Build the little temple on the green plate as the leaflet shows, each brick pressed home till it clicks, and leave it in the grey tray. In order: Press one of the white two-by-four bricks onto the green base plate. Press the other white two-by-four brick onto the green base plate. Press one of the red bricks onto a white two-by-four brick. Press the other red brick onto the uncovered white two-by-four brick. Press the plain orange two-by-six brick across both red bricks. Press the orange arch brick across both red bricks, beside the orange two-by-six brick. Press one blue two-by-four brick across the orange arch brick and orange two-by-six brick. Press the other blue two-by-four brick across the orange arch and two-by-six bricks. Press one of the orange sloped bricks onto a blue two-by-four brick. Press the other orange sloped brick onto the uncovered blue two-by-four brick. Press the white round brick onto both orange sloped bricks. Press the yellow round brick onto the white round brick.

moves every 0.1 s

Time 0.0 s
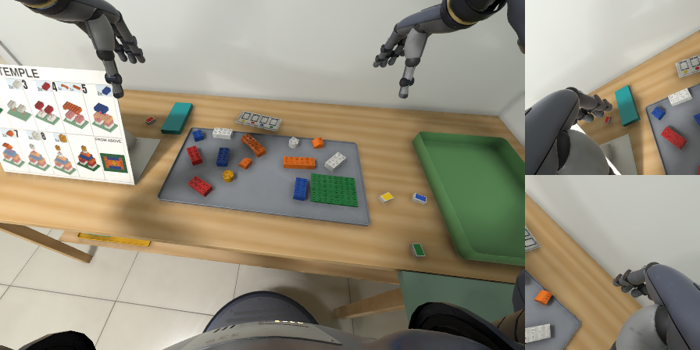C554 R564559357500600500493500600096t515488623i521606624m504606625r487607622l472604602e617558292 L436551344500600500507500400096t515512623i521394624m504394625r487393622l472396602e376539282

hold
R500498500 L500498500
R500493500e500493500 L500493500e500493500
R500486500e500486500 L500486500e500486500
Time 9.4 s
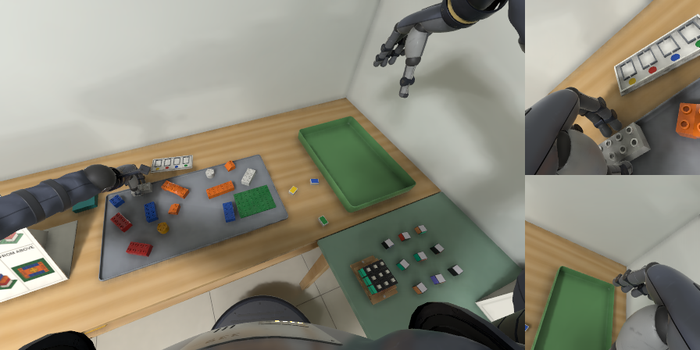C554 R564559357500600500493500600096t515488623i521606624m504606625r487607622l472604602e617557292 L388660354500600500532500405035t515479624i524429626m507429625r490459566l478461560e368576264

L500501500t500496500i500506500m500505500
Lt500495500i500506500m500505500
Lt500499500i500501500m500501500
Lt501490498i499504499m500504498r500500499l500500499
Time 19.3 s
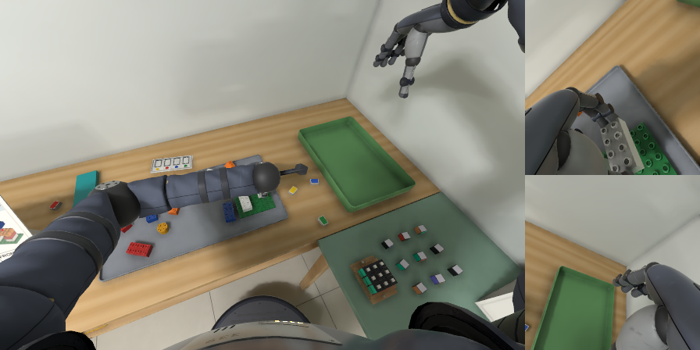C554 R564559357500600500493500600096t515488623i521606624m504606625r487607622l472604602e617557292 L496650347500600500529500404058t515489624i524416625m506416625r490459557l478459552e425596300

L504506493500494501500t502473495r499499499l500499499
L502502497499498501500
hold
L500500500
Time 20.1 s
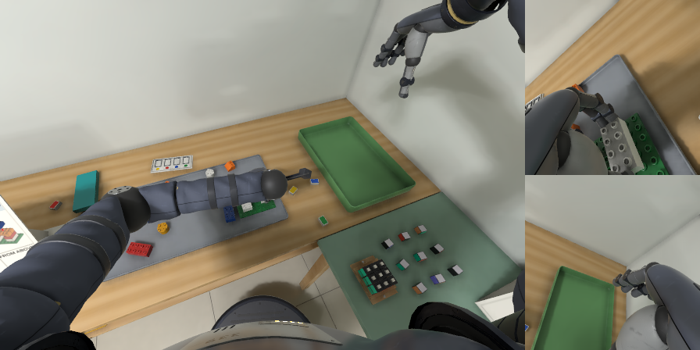C554 R564559357500600500493500600096t515488623i521606624m504606625r487607622l472604602e617557292 L497655346499600500534500406058t515489624i524416625m506416625r490458556l478458551e428598299

L500511499
L500508500
L500505500
L500502500
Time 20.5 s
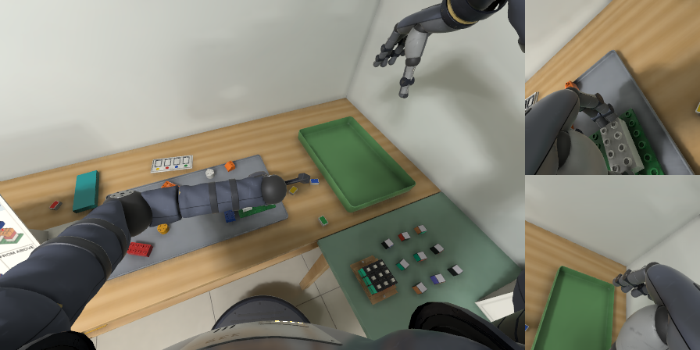C554 R564559357500600500493500600096t515488623i521606624m504606625r487607622l472604602e617557292 L497658346499600501534501406058t515489624i524416625m506416625r490458556l478458551e429600298

hold
hold
L500504500t502469494i499515498m500515497r500499500
L500506500m500516497
L500509500t502468494
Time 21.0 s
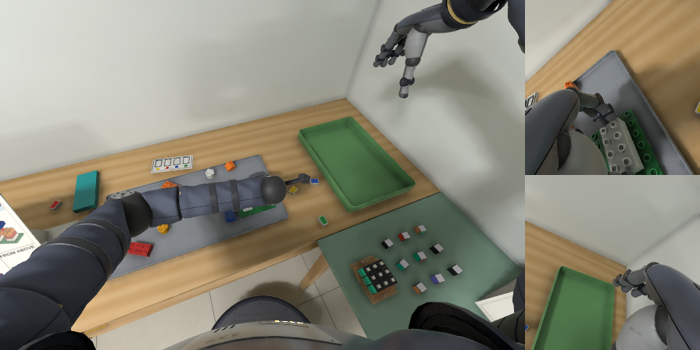C554 R564559357500600500493500600096t515488623i521606624m504606625r487607622l472604602e617557293 L497659346500600501534501406058t515489624i524417625m506417625r490457556l478458551e429600299

L500513499i499515499
L499516499
L499518499
L499516499
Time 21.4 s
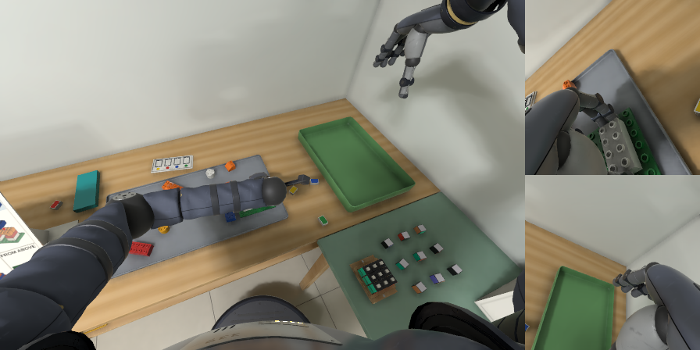C554 R564559357500600501493499600096t515488623i521606624m504606625r487607622l472604602e617558293 L498660347500600502534502406058t514489624i523417625m506417625r490457556l478458551e429601299

hold
hold
L499512499t502476496i499511499m500512498
L499507499t501492500i500504500m500504500
L499504499499500501500t500501500i500499500m500499500e500498502
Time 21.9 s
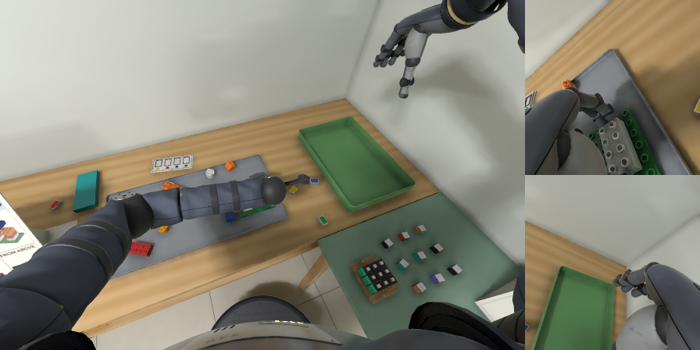C554 R564559357500600500493500600096t515488623i521606624m504606625r487607622l472604602e617557293 L497660346500600501534501406058t514490624i523417625m506417625r490457556l478458551e429601298

L499501499t500502500i500498500m500498500
L499499499t500503500i500497500m500497500
L499497499t500503500i500496500m500496500
L499493499t500511500i500489500m500489500r500502503l500501504
